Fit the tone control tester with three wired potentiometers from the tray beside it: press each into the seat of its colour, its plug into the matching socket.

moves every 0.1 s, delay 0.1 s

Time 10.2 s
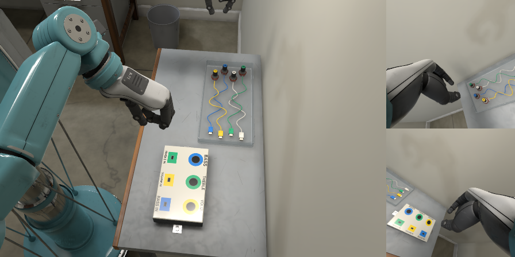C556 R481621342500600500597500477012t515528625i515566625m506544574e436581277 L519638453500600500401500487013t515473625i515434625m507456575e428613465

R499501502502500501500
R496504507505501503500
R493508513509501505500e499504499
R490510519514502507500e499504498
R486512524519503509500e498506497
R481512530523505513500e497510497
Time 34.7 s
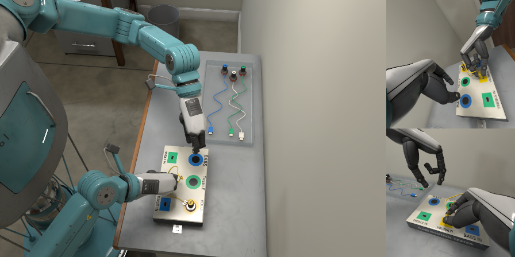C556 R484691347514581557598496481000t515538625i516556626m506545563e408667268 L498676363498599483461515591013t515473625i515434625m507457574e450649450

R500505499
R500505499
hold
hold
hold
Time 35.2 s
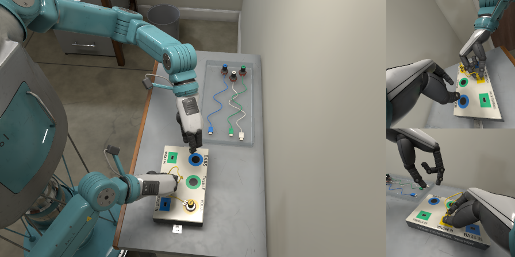C556 R484691347515581557598496481000t516538625i516556626m506545563e408667267 L498676363498599483461515591013t515473625i515434625m507457574e450649450

L500500500499500500500
L496501499
L489502496
L479507492500501500500e495503504
L470513487
L470517485
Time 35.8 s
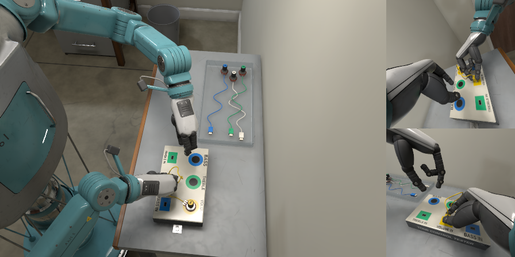C556 R484691347515581557598496481000t516538625i516556626m506545563e408667267 L492678361498598482462516591013t515473625i515434625m507457574e448651451

L476519484
L486518486
Rt500515495 L493516490
L498513495
L499513499
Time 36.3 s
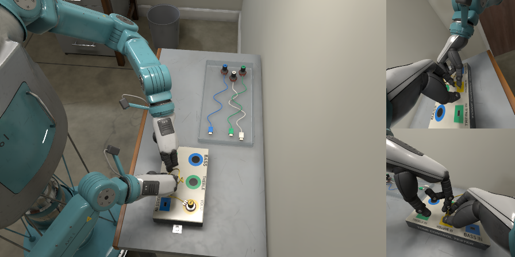C556 R484691347515581557598496481000t516538625i516556626m506545563e408667267 L483687354498598482462516591013t515473625i515434625m507457574e444657448

L499513501
R500505500 L499514502
L498517503
L498518503
L497519504i500499501
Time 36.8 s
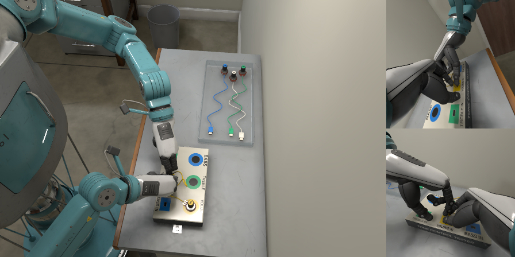C556 R484692347514581557598496481000t515538625i516556626m506545563e407667268 L483690354500598480462519591013t515473625i515434625m507457574e442658449

L498516503
L499510502
L501501500
L503491501
L506480505
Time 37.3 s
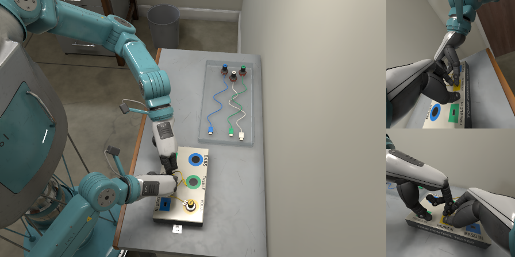C556 R484692347514581557598496481000t515538625i516556626m506545563e407667268 L483690354499598481462517591013t515473625i515433626m507457574e444657449

R500500500 L514472512
R501499500 L527472518
L534477519
L531485515
R500499500 L521492509
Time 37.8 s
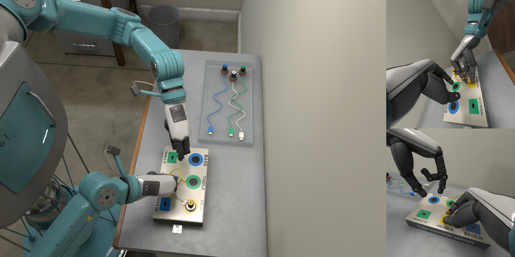C556 R484692347514581557598496481000t515537625i516556626m506545563e408667268 L494677362498598482462516591013t515473625i515433626m507457574e449649451

L511497504
L505499502
hold
L500500500
hold
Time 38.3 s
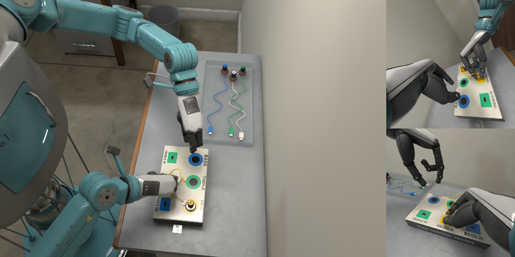C556 R484692347514581557598496481000t515537625i516556626m506545563e408667268 L498676364498598482462516591013t515473625i515433626m507457574e450648451

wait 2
R500500500t501512496i502488496 L501499502500499500500
Rt500504499i501496499 L502498505500498500500
Rt500499500i500501500 L503497509501497500500
Rt500499500i500501500 L504496513501496500500
R500499498t500498500i499502500 L505495517501495501500
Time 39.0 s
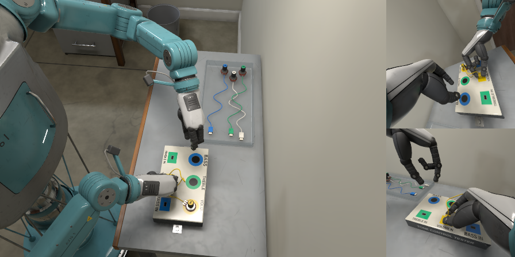C556 R484692347514581557598496481001t515536625i516558626m506545563e408667268 L500675367499599483458515590013t515473625i515433626m507457574e449647453

R499496496t500498500i499502500 L506496521501494501500
R497489492t500495499i499505499m500500502 L509497529501491501500
R494483490t500492499i499508499m500501504 L512498538502488501500
R490477491m500499506e502491487 L515499547503485501500
R487473495i500505500m500499504 L517500552503484501500
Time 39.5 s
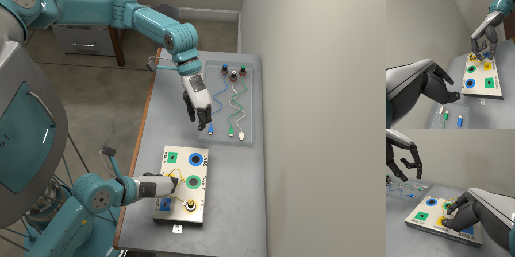C556 R482685343515581557598496481011t515529624i515565625m506545567e407665263 L505673384500599486442512581013t515473625i515433626m507457574e444642463

R484471502m500497505 L518500556503482501500
R483471510500498500500m500499504 L519500559503481501500
R487476517499495501500t501500500m500499504 L519501560503481501500
R494482523499491501500 L519502560503482502500
R503490528500485501500m500501502 L520502560504481502500
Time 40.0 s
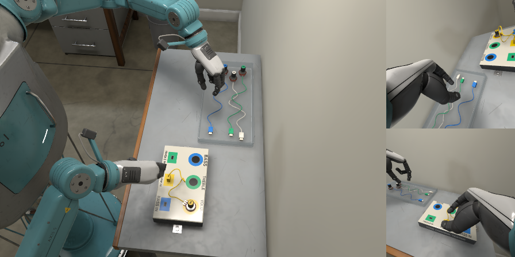C556 R475672349510582557599496487013t515527624i515567625m507543573e413662265 L514673415501600491419507558013t515473625i515433626m507457574e435634474

R511496531500481501500 L520502561504481501500
R514500533500479502500 L520502560504481501500
R514501534500479501500 L519503560503481501500
R514501532500480501500e526481518 L519503558503482501500
R513501529500481501500 L517503553503483501500
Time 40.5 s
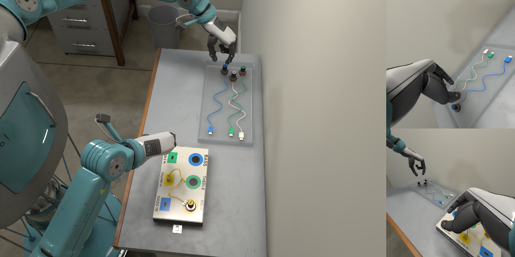C556 R481671368485582555596499527013t515527624i515567625m507544574e425654274 L526675450501600497403501524013t515473625i515433626m507457574e433629478

R510500521500486501500 L512501538503488501500
R506500513500492500500 L507500522502493501500
R503500506500496500500 L504500511502496500500
R501500503500498500500 L502501506
L501501503500499500500
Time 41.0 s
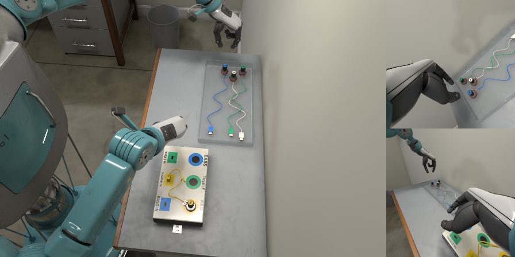C556 R483671373478582553592500538013t515527624i515567625m507544574e431650279 L528675460500600500401500514013t515473625i515433626m507457574e434629477

R500500501
R500500500500500500500
hold
R501500500 L501500500
hold
L500500500
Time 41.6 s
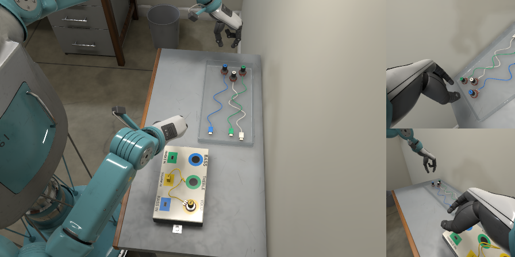C556 R483671373478582553592500539013t515527624i515567625m507544574e431650279 L529675460500600500401500513013t515473625i515433626m507457574e434629477

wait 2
L500508499500499500500
L500518496
L500532493501499500500
L499540493501498500500
L499541494e500514494
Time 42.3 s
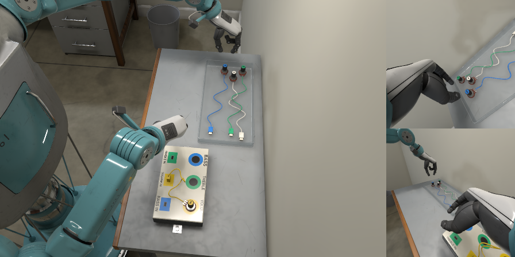C556 R483671373478582553592500539013t515527624i515567625m507544574e431650279 L529685458500600500401500512013t515473625i515433626m507457574e434634475

L500535496500499499500
L500524498
L500513500t500496500i500505500
L500506500t500494500i500507500
L500504500t500494500i500507500
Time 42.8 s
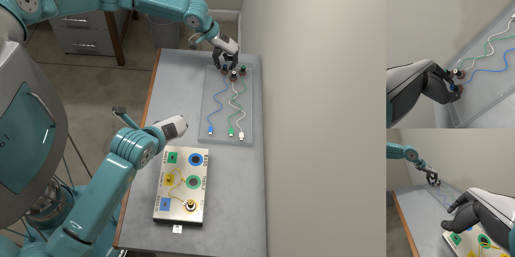C556 R483671373478582553592500539013t515527624i515567625m507544574e431650279 L528698457500600500401500510011t515472625i515435626m507457574e434638473

Lt500494500i501507500
Lt500495500i501506500
Lt501495498i501507497
Lt501490496i502512495m500500497
Lt502485494i503516493
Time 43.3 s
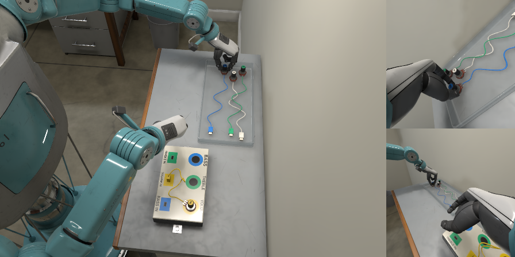C556 R483671373478582553592500539013t515527624i515567625m507544574e431650279 L528699457501600500401500510004t515468625i516441626m507457574e434638473

Li503514495m500500497
Lm500500497
Lt501490497i501510497m500500497
Lt501494499i500506498m500500497
L500497500m500500497
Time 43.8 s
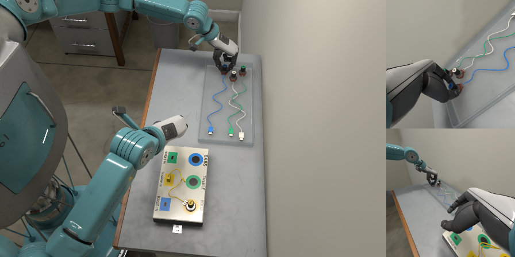C556 R483671373478582553592500539013t515527624i515567625m507544574e431650279 L528699457500600500401500510003t515467624i516441626m507457568e434638473

L500491500m500500497
L500481499t501493498
L499469496
L498457492m500499499
L497446487
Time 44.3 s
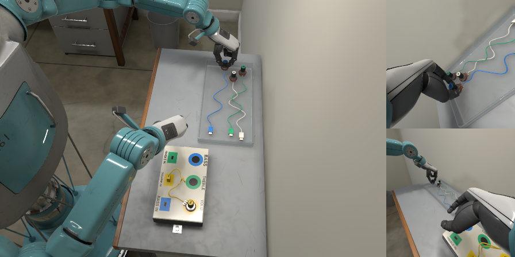C556 R483671373478582553592500539013t515527624i515567625m507544574e431650279 L528689456501600501401501510004t515467624i516441626m507457566e434633476

L496440481500502501500
L494439474500504501500t501492498i501508498m500499499
L492443466500506500500t501490497i501510497
L491447459500509500500t501489497i501511497m500500498
L490454452500512500500t502487496i502513495
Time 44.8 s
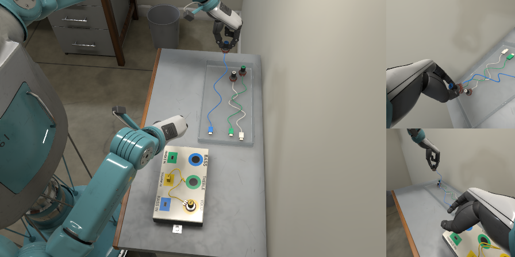C556 R483671373478582553592500539013t515527624i515567625m507544574e431650279 L525659442501600501401501517004t515467624i516441626m507455564e438626475

L488461447499514501500t502486496i503514495
L487467443499517501500t501487496i502512495
L487471441500519500500t501489497i501510497
L487472445500522500500t501490497i501509497m500499500
L488469454500524500500t501493498i501506498
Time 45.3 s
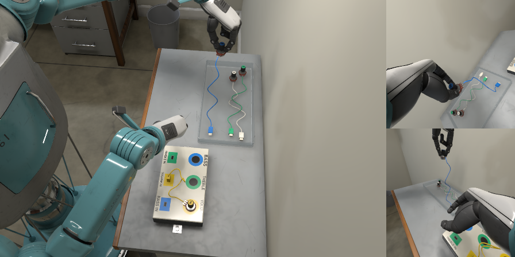C556 R483671373478582553592500539013t515527624i515567625m507544574e431650279 L519640413501600501411500545004t515467624i516441626m507455563e451627464

L487467465500524500500i501507498
L485467477500523501500m500500501
L481470485500521501500
R499500501 L477475490499518500500
L474480491499516500500e501491501
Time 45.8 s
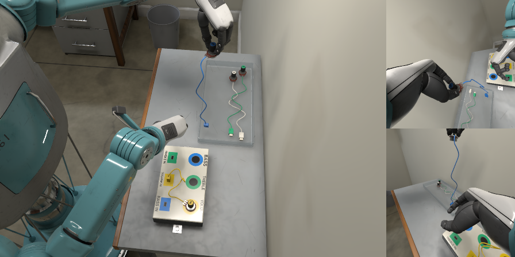C556 R483671373478582553592500539013t515527624i515567625m507544574e431650279 L509622398501600501439500579004t515467624i516441626m507455564e459621457

L472483492500515500500
L473485492500514501500t501492498i502509497
L477487493500512501500t500494499i501507498
L482490495500509501500
L489494497500505500500t501493498e500495501
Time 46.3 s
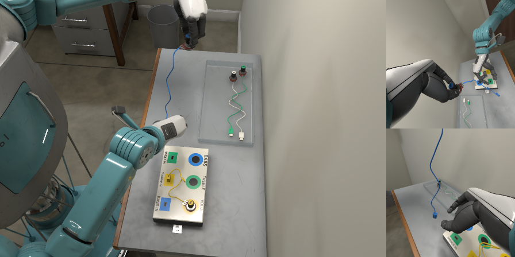C556 R483671374478582553592500539013t515527624i515567625m507544574e431650280 L497615395501600501457500590004t515467624i516441626m507455564e460618456

L494497498500503500500e498494504
L497498499e498494504
Le498495504
L499500500
hold
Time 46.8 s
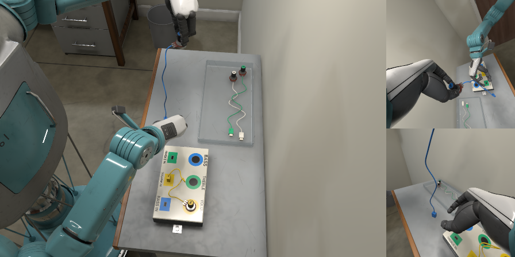C556 R483671374478582553592500539013t515527624i515567625m507544574e431650280 L495614394501600501461500592004t515467624i516441626m507455564e459615458

hold
hold
L500499500500501500500
hold
hold
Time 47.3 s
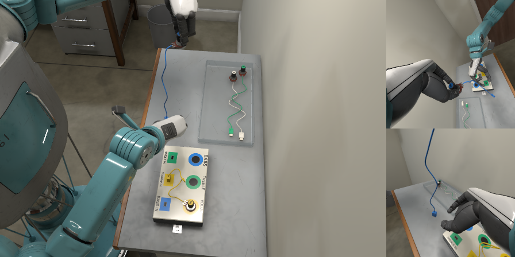C556 R483671374478582553592500539013t515527624i515567625m507544574e431650280 L494613394501600501462500592004t515467624i516441626m507455564e459615458

hold
hold
hold
hold
hold
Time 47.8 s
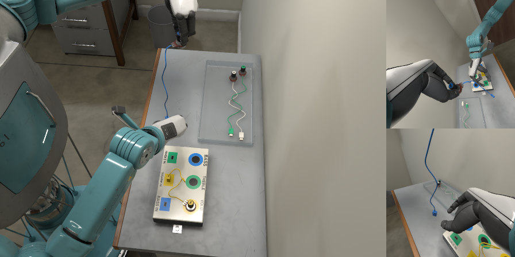C556 R483671374478582553592500539013t515527624i515567625m507544574e431650280 L494613394501600501462500592004t515467624i516441626m507455564e459615458

hold
hold
hold
R502504506501498500500
R503508511502495500500
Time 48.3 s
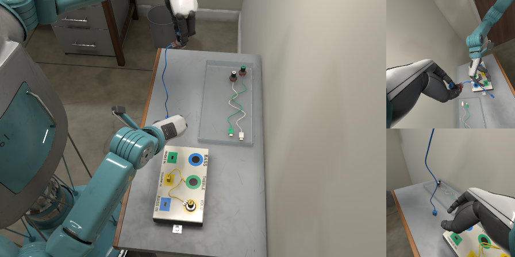C556 R483671374478582553592500539013t515527624i515567625m507544574e431650280 L494613394501600501462500592004t515467624i516441626m507455564e459615458

R504513516502493500500
R505514518502492500500
R505512516502493500500
R503508511502495500500
R502505507501497500500
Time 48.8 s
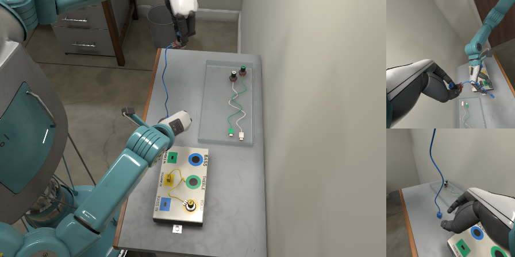C556 R485677382471580553587499550013t515527624i515567625m507544574e432650288 L494613394501600501462500592004t515467624i516441626m507455564e459615458

R501503504
R500502502500499500500
hold
hold
R501500500
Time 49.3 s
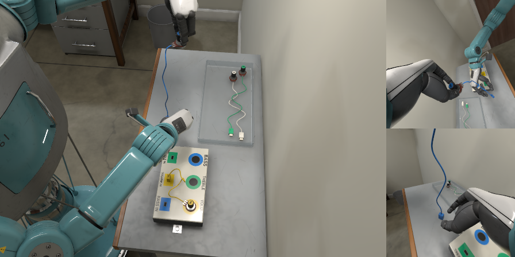C556 R485679383469579553585498552013t515527624i515567625m507544574e433650290 L494613394501600501462500592004t515467624i516441626m507455564e459615458

hold
hold
hold
R498501504501502500500
R496503509501503500500t500502500i500497500
R495504511501504499500t500504500i500495500
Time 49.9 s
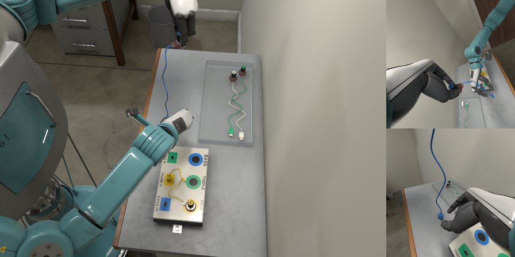C556 R484679385471579554587498550013t515527624i515566625m507544574e432651291 L494613394500600501462500592004t515467624i516441626m507455564e459615458

R495502510500504499500i500495500
R497501506500503499500t500503500i500495500 Lt500494499i501508498
Rt500503500i501495500
Rt500503500i501495500
Rt500503500i501494500
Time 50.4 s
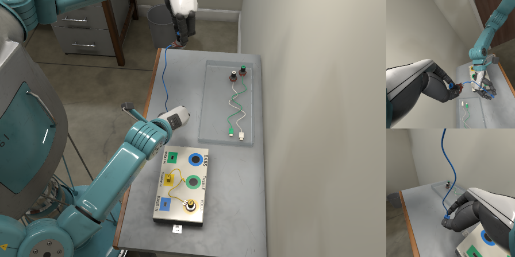C556 R483680388474579555589497546005t516532624i516559626m507544574e431653292 L494613394501600501462500592005t515468625i516441626m507455564e459615458

Rt499503500i500495500
Rt499503501i500494500
Rt499500500i500497499
Rt501505498i501493497m500500499
Rt502511496i502489495m500500497
